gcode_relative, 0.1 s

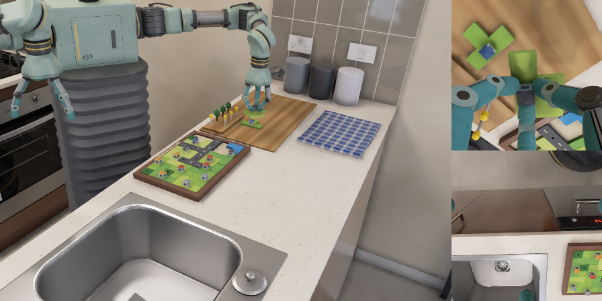R 424 -222 233, 0 0 -100, 0 100 0, 142, tips 0 -82 147, 71 41 147, -71 41 147. L 411 454 112, 1 1 -100, 92 38 1, 15, tips 0 14 146, 15 -8 146, -14 -8 146. Base. Camera 1512 -333 694, -74 45 -49, 50 87 5

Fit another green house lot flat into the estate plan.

T2 G91 G1 X8.2 Y-21.8 Z-0.8 A0.2 B-0.4 C4.5 S0.7
T2 M100 (thumb) 0.0 -1.2 -0.3
T2 M100 (middle) 1.3 -1.5 0.0
